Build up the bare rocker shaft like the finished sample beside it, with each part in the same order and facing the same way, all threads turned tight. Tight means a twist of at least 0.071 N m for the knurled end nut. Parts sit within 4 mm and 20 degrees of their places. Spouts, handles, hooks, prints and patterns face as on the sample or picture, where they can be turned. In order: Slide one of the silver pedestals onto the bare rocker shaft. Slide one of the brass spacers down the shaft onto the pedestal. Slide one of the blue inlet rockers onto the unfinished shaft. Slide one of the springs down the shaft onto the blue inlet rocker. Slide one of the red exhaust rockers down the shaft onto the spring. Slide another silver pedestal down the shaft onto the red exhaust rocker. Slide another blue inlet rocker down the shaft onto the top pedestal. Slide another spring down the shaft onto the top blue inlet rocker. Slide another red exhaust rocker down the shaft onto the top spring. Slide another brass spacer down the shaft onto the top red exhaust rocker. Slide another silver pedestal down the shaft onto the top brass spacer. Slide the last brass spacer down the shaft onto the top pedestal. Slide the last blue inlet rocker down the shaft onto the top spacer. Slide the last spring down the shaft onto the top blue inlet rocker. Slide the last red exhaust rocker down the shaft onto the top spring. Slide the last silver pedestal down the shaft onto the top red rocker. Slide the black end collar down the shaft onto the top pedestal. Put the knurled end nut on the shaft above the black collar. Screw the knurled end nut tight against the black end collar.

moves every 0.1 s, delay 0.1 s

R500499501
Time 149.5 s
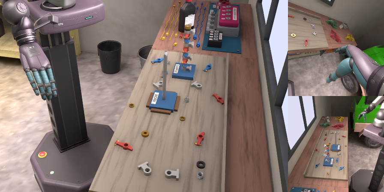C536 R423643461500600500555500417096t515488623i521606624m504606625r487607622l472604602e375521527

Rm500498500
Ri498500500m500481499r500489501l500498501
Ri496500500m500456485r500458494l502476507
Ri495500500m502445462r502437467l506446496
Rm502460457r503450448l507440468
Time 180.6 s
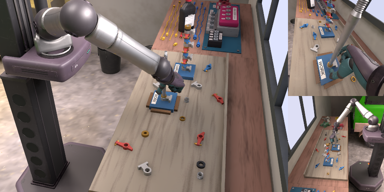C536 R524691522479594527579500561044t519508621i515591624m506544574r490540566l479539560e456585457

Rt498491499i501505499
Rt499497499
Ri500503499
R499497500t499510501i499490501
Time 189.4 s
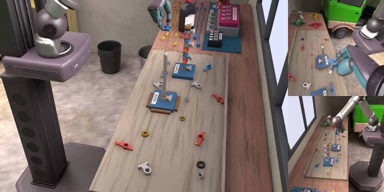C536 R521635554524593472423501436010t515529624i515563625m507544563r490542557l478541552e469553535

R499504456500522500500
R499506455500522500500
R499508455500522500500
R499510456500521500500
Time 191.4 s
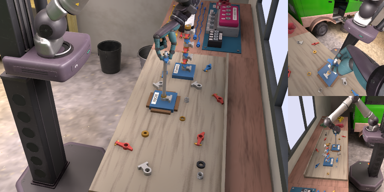C536 R521654525507593463402500481010t515529624i515563625m507544563r490542557l478541552e477559522

R499550500
R499552500500500499500e522526505
R499553500e522528506
R499552500e521530506
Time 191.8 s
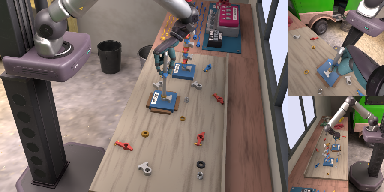C536 R521672525507593463402500481009t516529624i515563625m507544563r490542557l478541552e484567522

R499548500
R499542500
R499532500501501500500
R499523500i503484494m500501500r500501499l500501499
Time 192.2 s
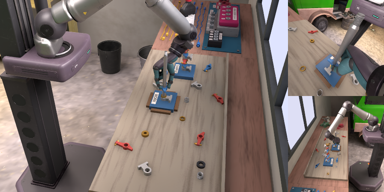C536 R521689525507593463402500481009t516529624i515563625m507544563r490542557l478541552e491577524

R499515500
R499508500
R499504500
hold
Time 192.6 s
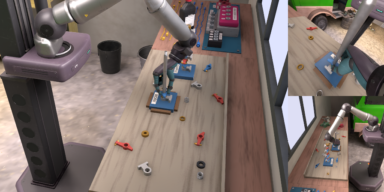C536 R521695525506593464402500482010t516529624i516563625m507545563r490543556l478542551e493582524

hold
hold
Rt501507498i501492498
Rt499500500i500499500
Rt500498500i500502500
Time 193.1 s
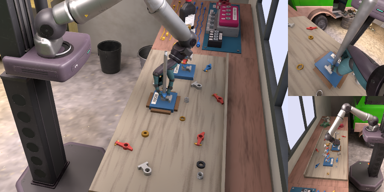C536 R521695525506593464402500482011t516529624i516563625m507545563r490543556l478542551e493583524

Rt500496500i500504500
R499500499t500494500i500506500m500499503r500499502l500499501
R499500499i499506500m500499506r500497503l501498505
Rt499498500m500500506r500498506l500499503
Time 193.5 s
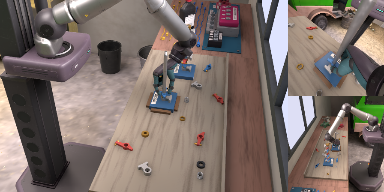C536 R521695525507593464402500482018t516524624i516569625m507544565r490542557l478541551e493583524

Rm500500506r500499504l501499505
Rm500500505l501499504
Rm500500502r500500502
R499495500m500500502r500500502l500499502
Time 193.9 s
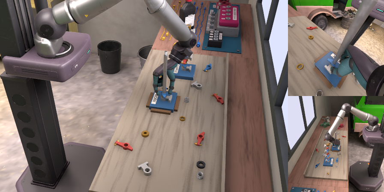C536 R521695525507593464402500482020t515522624i515572625m507544572r490540562l479539558e493583524

R500488502r500500502l500500502
R503480507500499500500r500500502
R507474515500498500500r500500502
R514474520500496500500r500500502
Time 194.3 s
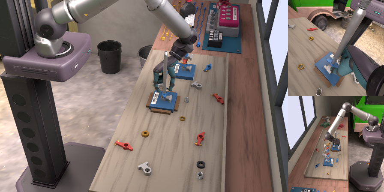C536 R522691526507593464402500482020t515522624i515572625m507544573r490540565l479539560e492581524

R522479519499493500500
R528487509499489500500t500503500i500497500
R534493495500484500500t501507499i501492499m500500499r500500498l500500498
R536497480500481499500t500503500i500497500m500500501r499500500l500500499
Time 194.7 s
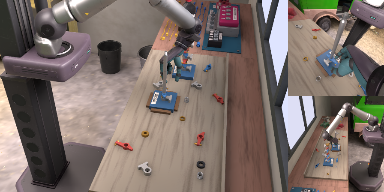C536 R530684532510593464404500472018t515524624i515570625m507544573r490540566l479539560e492580529

R537499468500479499500t500497500i500502500l500499500
R535500459500478499500r500500501l500500501e502503493
R532500453500477500500
R528499448500477499500
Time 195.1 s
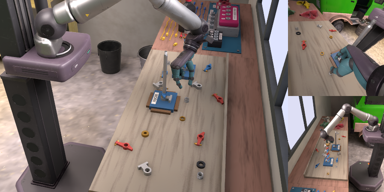C536 R544684521519593468414500449019t515523624i515570625m507544574r490540566l478539559e493583527

R524498445500477499500
R519497441500477499500
R513496438500477500500
R507494435499478500500
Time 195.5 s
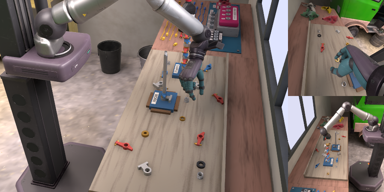C536 R553684502527593475432500427020t515523624i515571625m507544574r490540566l478539560e492580520

R502494434499478499500
R498496434500479499500e483482471
R494499434500479499500
R491502434500480500500
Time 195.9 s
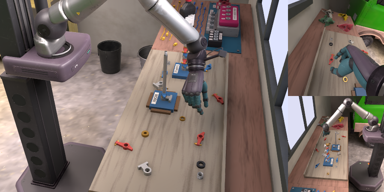C536 R555682479533593483454500411020t515522624i515571625m507544574r490540566l478539560e487574509

R489505435500480500500
R488509436500479500500
R488512436500479499500
R487516438500480499500
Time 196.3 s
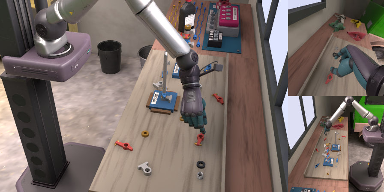C536 R552685456536593492478500402020t515522624i515571625m507544574r490540566l478539560e481571498

R487519439500480499500
R488520443499481499500
R489520450499483500500
R491519460500487500500
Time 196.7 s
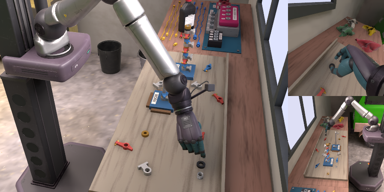C536 R548692435538593501502500400020t515522624i515571625m507544574r490540566l478539560e477574486

R493518472500491500500
R496513483500495499500
R498507492
hold
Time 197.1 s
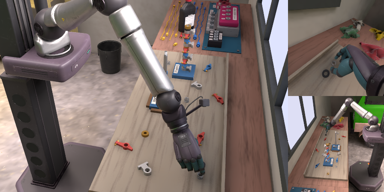C536 R546698426537593505513500401020t515522624i515571625m507544574r490540566l478539560e476579479

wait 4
R499499501
hold
hold
R499504497
R499509493500499500500
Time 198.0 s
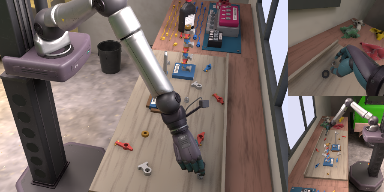C536 R546698426537593505513500401020t515522624i515571625m507544574r490540566l478539560e476580478

R499514493
R499516496t500504500i500496500
R500513500
R499509501i500496500
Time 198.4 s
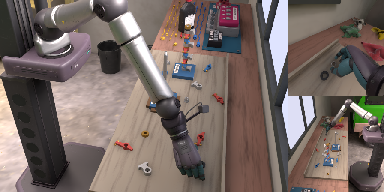C536 R546703423537593506514500401017t515524624i516569625m507544574r490540566l478539560e476585475

Rt500503500i500496500
hold
Rt500503500
Rt500501500i500498500
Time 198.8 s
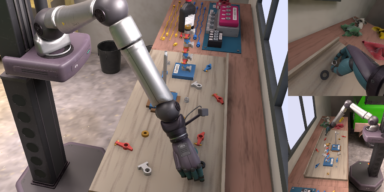C536 R546705424537593506514500401011t515528624i516564625m507544574r490540566l478539560e476586475

Rt500505499i500494498m500500498r500500499l501500499
Rt500503500i500496500m499500500r500500501l501500500
Rt500499500i500501500
Rt500503499i500497499m499500500r500500499
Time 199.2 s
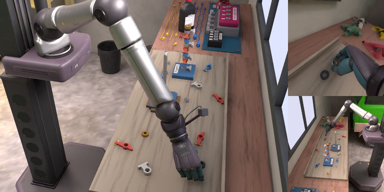C536 R546705424537593506514500401009t515529624i515562625m506544574r490540566l479539559e476586475

Rt500508498i501492497m500500497r500500497l500500498
Rt501510497i501490497
Rm501500497r500500497l500500497
Rt501510498m500500497r500500497
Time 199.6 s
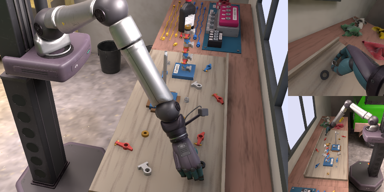C536 R546705424537593506514500401007t515530623i516561624m506544571r490540564l479539558e476586475

Rt501509498m500500497r500500497l501500498
Rm500500497r500500497l501501498
Rm500500497r500500497l500501498
R500498501
R499492501m500500497r500501497l500500498
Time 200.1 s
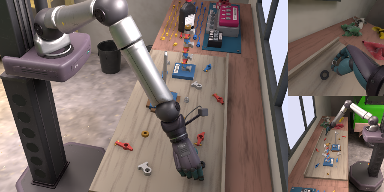C536 R546705424537593506514500401007t515531624i516561625m506544567r490540560l479540554e476586475

R499484503500499500500
R498473508500496500500m500500497l500501498
R497464516500492500500
R496456525500486500500m500501498r499501499l500501499
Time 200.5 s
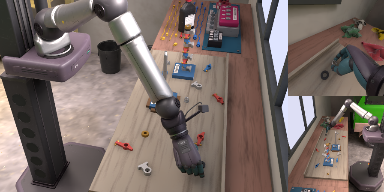C536 R546700425537593506515500401007t515531624i516561625m506544564r491541557l479541552e476582476

R495453534500482500500
R494454539500478500500
R493457543500477500500r500502500
R493460545500476500500
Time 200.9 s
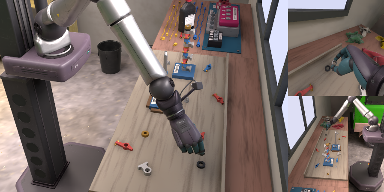C536 R545684435535593513534500406008t515531624i516561625m507545562r490542556l478542551e466568479

R493463547500476500500
R492464549500476500500
R491466551501477500500
R489468554501477500500
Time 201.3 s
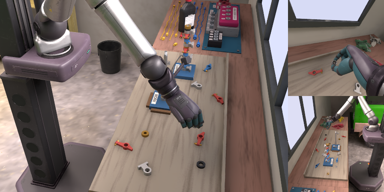C536 R542671452530593522560500420008t515531624i516561625m507545562r490543556l478542551e454557480

R488470557501477500500
R487473556500477500500
R486475553500477500500
R485476553500476500500
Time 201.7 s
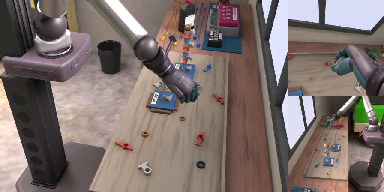C536 R538660472523593530580500440008t515531624i516561625m507545562r490543556l478542551e443549484

R483476554501476500500
R482476557501477500500
R481476558501478500500e480487517
R481477560501478500500e483487520
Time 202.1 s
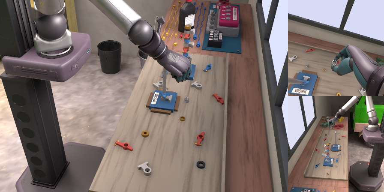C536 R532652491513593535594500465008t515531624i516561625m507545562r490543556l478542551e434545487

R482478559500478500500
R483480554500480500500
R485483548500483500500
R487487538501486500500
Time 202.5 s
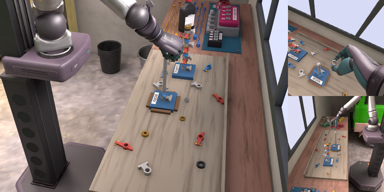C536 R525644512504593537600500490008t515531624i516561625m507545562r490543556l478542551e428540494

R490491528501490500500
R494495516501494500500
hold
hold
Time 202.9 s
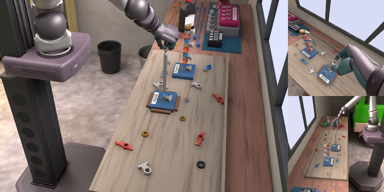C536 R521641523498593537600500504008t515531624i516561625m507545562r490543556l478542551e426538498

hold
hold
R499504501
R499509501
R499513501
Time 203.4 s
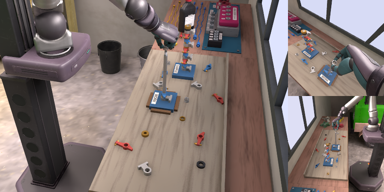C536 R521641524498593537600500505008t515531624i516561625m507545562r490543556l478542551e426538497

R499514500
R499516500
R499519500
R499525500
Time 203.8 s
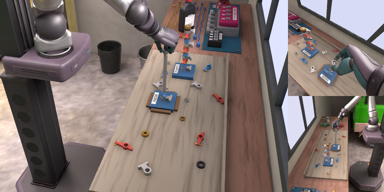C536 R521646524498593538600500505008t515531624i516561625m507545562r490543556l478542551e429541493

R499532500
R499543500
R499552500
R498559500
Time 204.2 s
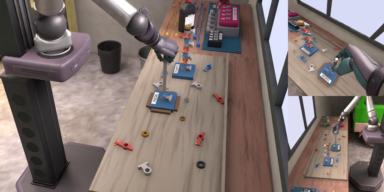C536 R521657524498593538600500505008t515531624i516561625m507545562r490543556l478542551e435547482

R498561500
R498558500
R499551500
R499539500
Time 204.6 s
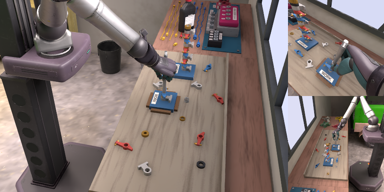C536 R521678524498593538600500505008t515531624i516561625m507545562r490543556l478542551e446567464

R499528500
R499517501
R499510501
R499505500
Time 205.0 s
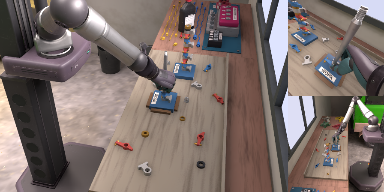C536 R521690524498593538600500505008t515531624i515561625m507545562r490543556l478542551e450580457

hold
hold
hold
Rt500507498i501494498
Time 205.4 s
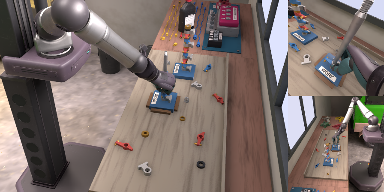C536 R521691524498593538600500505008t515531624i515561625m507545562r490543556l478542551e451581457

Rt500502499i500498499
R499500501t500499500i500501500
Rt500497500i500503500
Rt500496500i500504500
Ri500503500
Ri500503500m500499504r500499502l500499502
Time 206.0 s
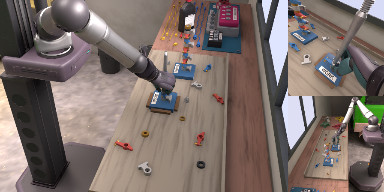C536 R521691524498593538600500505013t515527624i515565625m507545562r490543556l478542551e451582457

Rt500498501m500499506r500498506l500499503
Ri500502501m500500506r500499504l501497504
Rm500500506r500497504l501499505
R500497499t500496500i499505500m500501504r500498504
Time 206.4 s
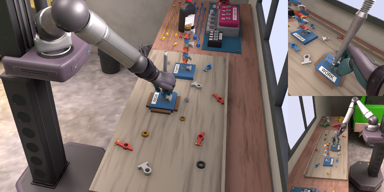C536 R521691524498593538600500505017t515525624i515568625m507544568r490541561l479539555e451582457

R500492498m500500502l500500503
R502485494500501500500i500503500m500500502
R507480485500502500500r500501501l500500501
R514479474500504500500m500500502r500501501l500500501
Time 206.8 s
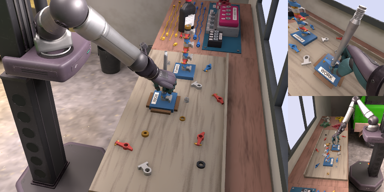C536 R522688523498593538600500504022t515521624i515573625m507544572r490539565l479539559e450579458

R521483460500506500500r500501501
R526488451500508500500m500499501
R529494444500510500500
R529500443500511500500
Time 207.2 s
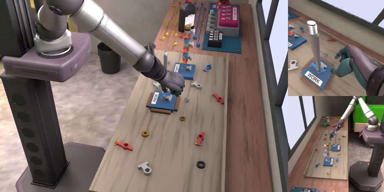C536 R530683509501593538600500497022t515521624i515573625m507544574r490540566l478539560e447572461

R529506442500512500500
R529510443500512499500
R529514444500512499500
R527518446499512500500
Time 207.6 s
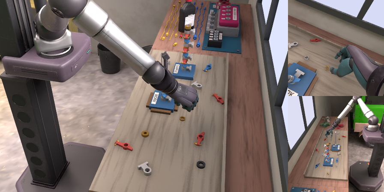C536 R541685488506592538598500482022t515521624i515573625m507543574r490540566l478539560e449574461

R523522453499511500500
R518525463499509500500
R512525474500507499500
R507521485500505499500
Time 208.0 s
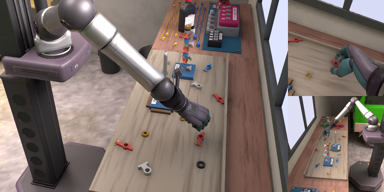C536 R549693472511593536595500470022t515521624i515573625m507543574r490540566l478539560e455582459

R503514493
R500506498499501500500
R499501500
hold
